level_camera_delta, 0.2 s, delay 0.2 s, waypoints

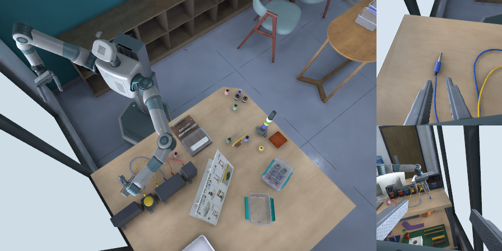R -970 1477 897, 50 21 -84, -84 33 -43, 128. L -462 1723 327, -42 86 28, 55 1 83, 28. Base. Camera 1786, -2 91 41, 100 2 0

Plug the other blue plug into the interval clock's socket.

R500500500500500500500 L494502502500507500500 B500500500
